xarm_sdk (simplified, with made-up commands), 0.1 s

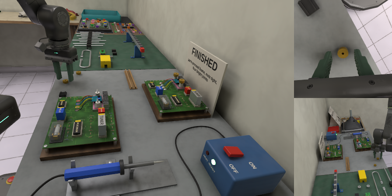R 224 324 27, 0 0 -100, -99 12 0, 42. Base. Camera 613 -329 361, -7 86 -51, 99 12 7
arm.set_servo_cartesian([224.5, 324.3, 26.7, -180.0, 0.0, -96.8])
arm.set_gripper_position(328)
base.move(0.0, 0.0, 0.0)

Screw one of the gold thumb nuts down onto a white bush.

arm.set_servo_cartesian([224.6, 322.9, 17.2, -180.0, 0.0, -96.3])
base.move(0.1, -0.2, 0.0)
